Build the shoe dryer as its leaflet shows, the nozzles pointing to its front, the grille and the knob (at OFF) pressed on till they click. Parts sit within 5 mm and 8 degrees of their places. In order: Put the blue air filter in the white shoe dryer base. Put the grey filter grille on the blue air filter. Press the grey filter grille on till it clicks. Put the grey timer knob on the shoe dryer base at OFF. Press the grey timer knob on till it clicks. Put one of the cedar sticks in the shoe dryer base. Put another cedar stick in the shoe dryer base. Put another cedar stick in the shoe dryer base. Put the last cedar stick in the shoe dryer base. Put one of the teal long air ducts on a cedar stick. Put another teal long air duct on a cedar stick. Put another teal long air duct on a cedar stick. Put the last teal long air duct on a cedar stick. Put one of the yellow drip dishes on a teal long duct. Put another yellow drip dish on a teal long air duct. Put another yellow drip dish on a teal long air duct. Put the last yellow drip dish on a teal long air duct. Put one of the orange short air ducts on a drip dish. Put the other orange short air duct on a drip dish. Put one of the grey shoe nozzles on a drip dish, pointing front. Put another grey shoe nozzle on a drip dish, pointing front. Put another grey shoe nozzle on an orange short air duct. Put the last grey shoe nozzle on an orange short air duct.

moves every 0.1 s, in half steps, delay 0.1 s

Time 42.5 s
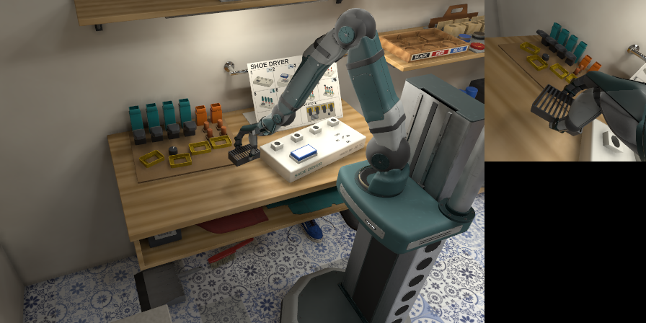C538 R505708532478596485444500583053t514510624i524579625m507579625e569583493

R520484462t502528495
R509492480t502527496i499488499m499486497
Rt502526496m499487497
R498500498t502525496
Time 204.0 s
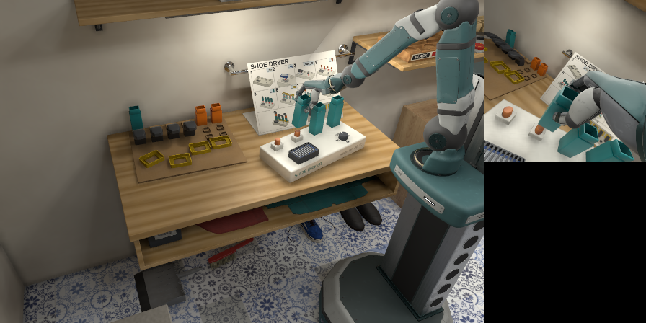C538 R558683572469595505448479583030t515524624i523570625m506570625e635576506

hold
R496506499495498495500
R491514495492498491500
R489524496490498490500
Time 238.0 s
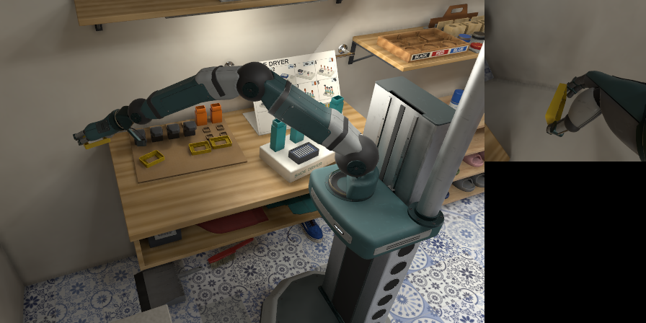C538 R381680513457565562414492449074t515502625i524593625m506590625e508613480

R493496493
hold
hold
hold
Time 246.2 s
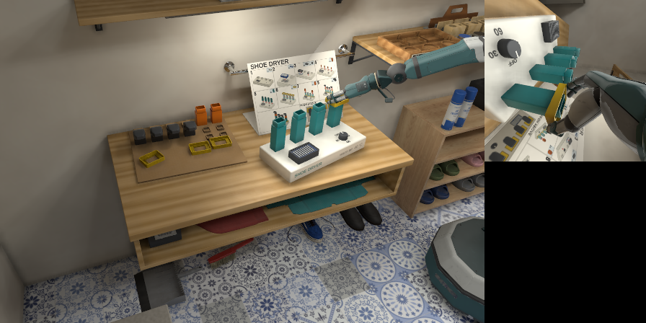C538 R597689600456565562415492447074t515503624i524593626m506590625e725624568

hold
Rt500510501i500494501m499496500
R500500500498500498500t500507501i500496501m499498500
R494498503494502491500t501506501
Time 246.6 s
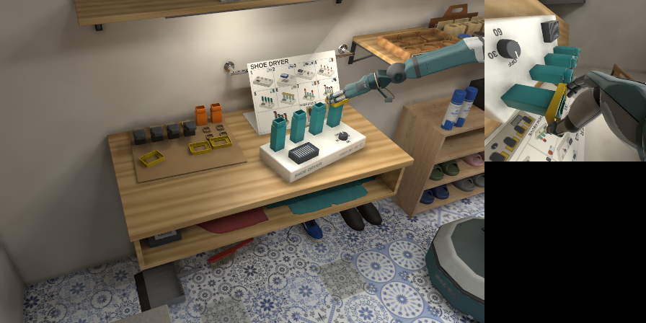C538 R597689600456565562415492447074t515502624i524593625m506590625e725624568

R491498506491504483500t501507501i499493501m500499500
R495500505491504483500t501511500i499491500m501497499
R498502500496502489500t501512500i499491500
R502500500t501512500i499490500m500497500
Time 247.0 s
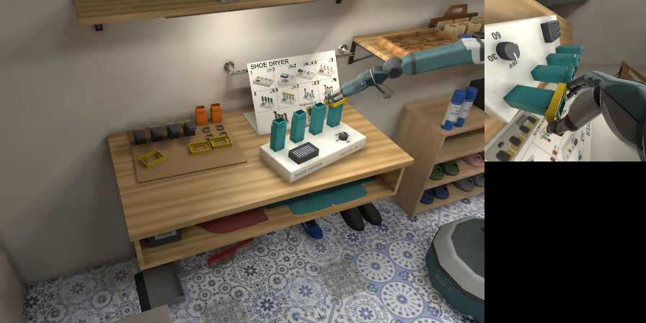C538 R596690601464573559414498450072t515504625i525594625m506586625e723629569

R504502499t501510500i499490501
R506504499501500506500t501507500i499492501m500501501
R504506499502500512500t501505500i499493501m500502500
R502506500502500514500t501503500i499494500m500503500
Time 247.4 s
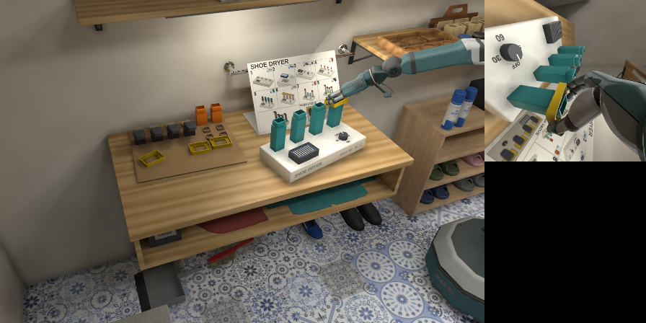C538 R597690600464572559414498450071t515504625i525595625m506584625e723628569

R502508500502500514500t501503500m500503500
R502506500502500510500t500503500i500495500
Rt500503500i500496501
Rm500501500
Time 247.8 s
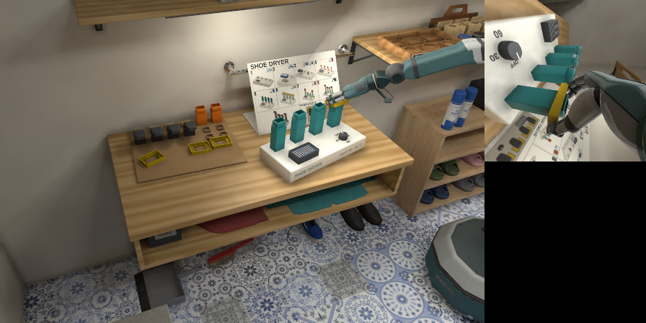C538 R597691600458568560414491450074t515502624i524594625m506588625e724625569

Rt501502501
R500498500m500501500
R500490500
R500484500t501507500i499495500m500499500
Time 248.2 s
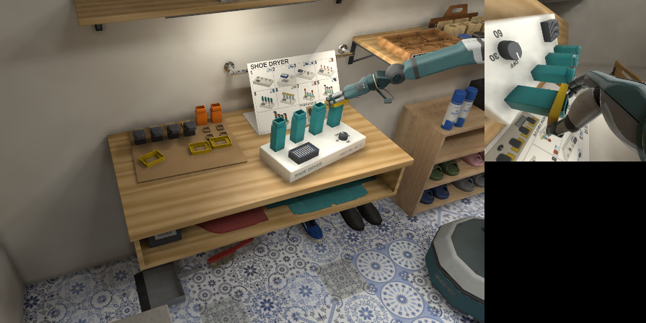C538 R597691600458568560414491450075t515501625i524593625m506589625e724625569

R500488500t501512500i499493500m500496500
Rt501516500i499491501m500494500
Rt500513500m500496500
Rt500508501i500492501m500500499
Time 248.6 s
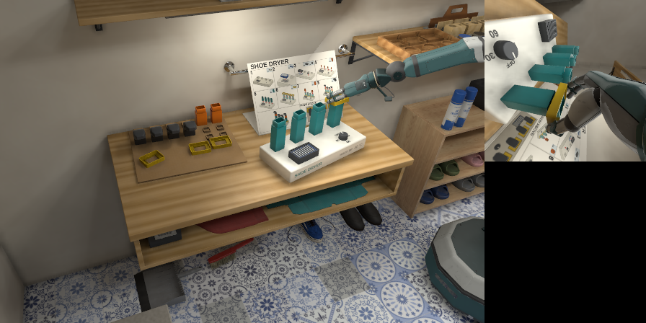C538 R597689600457568560414491450071t516503625i524594625m506585625e725624569

R502496500t500504500i500493500m500503500
R500482500t501503500i499494500m500504500
R500468500t501503500
R500462500t501503500i499496500m500502500
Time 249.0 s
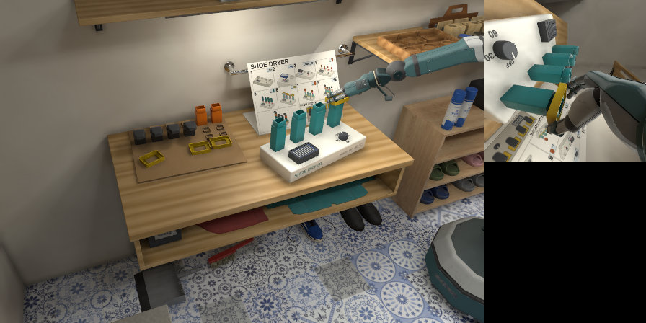C538 R597688600458568560414491450073t515502624i525594625m506587625e725623569

R500464500
R500478500t501503500m500501500
Ri500497501
Rt500503500m500501500
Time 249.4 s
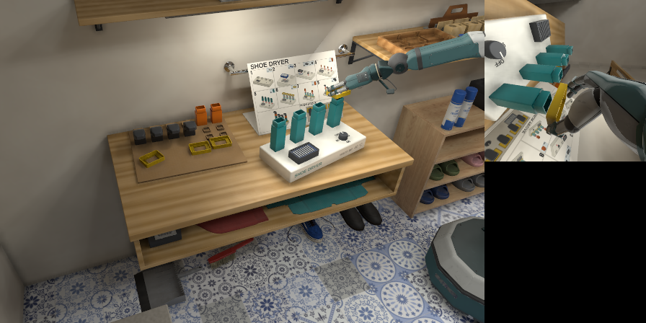C538 R597681600458568560414491450075t515501624i524593625m506588625e726621568

hold
R502500502
R517498505504500501500
R532496511507498503500
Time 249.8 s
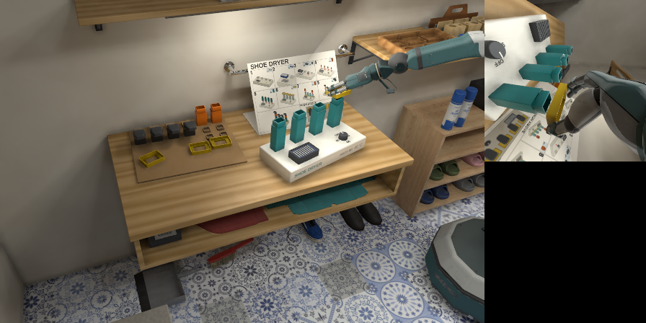C538 R598681601457567560414491450075t515501624i524594625m506589625e727619568

R550494518509498507500
R560494520511500506500
R554496517511500504500
R537498514509500505500t500502500
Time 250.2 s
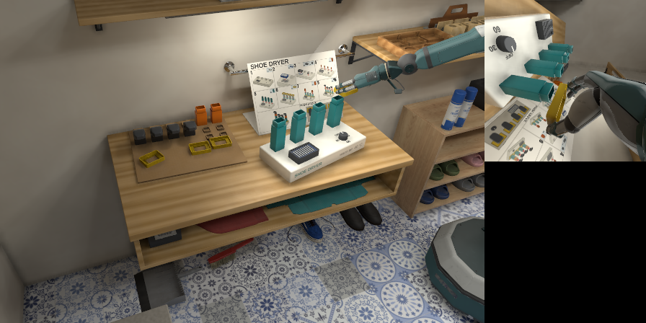C538 R608679604454561565415491448075t515501624i524594625m506589625e734608569

R518500509
hold
Rt500503501
R500500502
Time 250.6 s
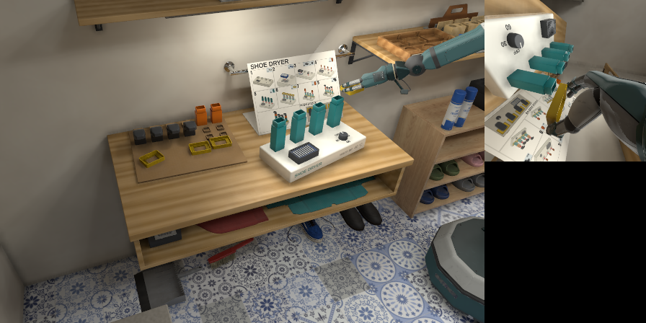C538 R612679605453558567415491448076t515501624i524593625m506589625e735606569

hold
Rt500505500i499496500m500499500
Rt501510500i499494500m500497500 B504500500
Rt501514501i499492501m500495500 B516500500
Rt501512501 B529500500
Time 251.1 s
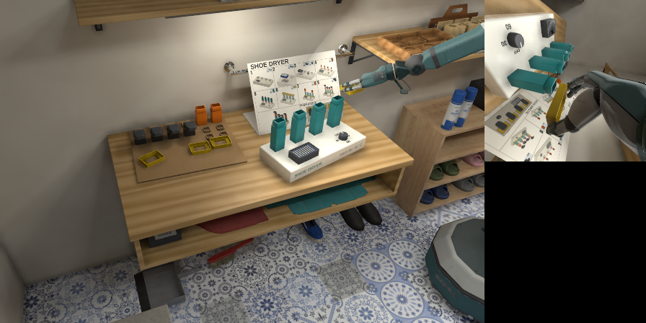C538 R611679605453558567415491448073t515502624i524594625m506587625e733606568

Rt500507501i500493501m500499500 B534500500
Rt500504500i500493500m500502500 B527500500
Rt500503500i500494500m500503500 B513500500
Rt500503500m500503500
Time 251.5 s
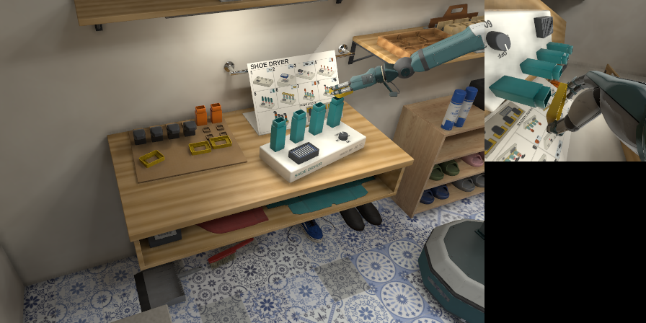C538 R599680601453558567415491448072t515503625i524594625m506585625e723607564

Rt501503500i499496501
hold
Rt501503500m500501500
Rt500504500
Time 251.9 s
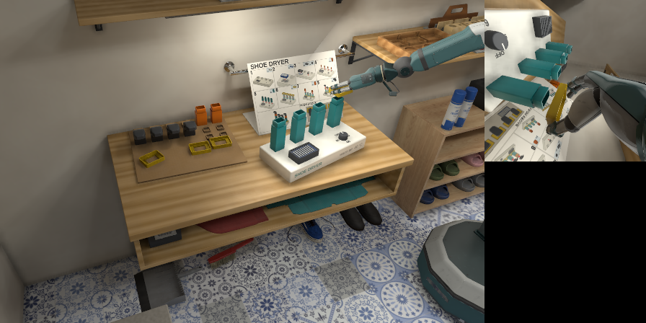C538 R599679601453558567415491448074t515501624i524594625m506588625e723606564

Rt500506500i500495500m500499500
Rm500499500
hold
Rt500504500i499496500m500501500
R500502500t500503501
